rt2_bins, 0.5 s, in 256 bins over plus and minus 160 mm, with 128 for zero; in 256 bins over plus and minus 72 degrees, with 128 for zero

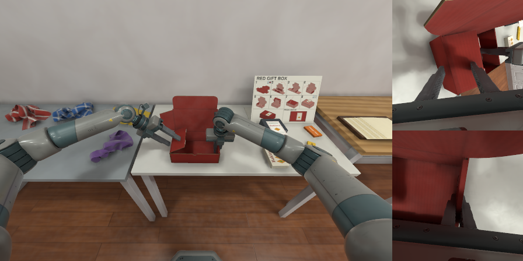R 634 -108 817, 16 -1 -99, -1 -100 0, 9. L 630 121 894, 11 -65 -75, -11 -76 64, 66. Base. Head 0 43. Camera 138 2 1436, 72 0 -69, 1 -100 0

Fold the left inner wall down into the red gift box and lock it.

0 128 128 128 128 128 128 254 128 127 127 128 128 128 123 128 128 128 128 128
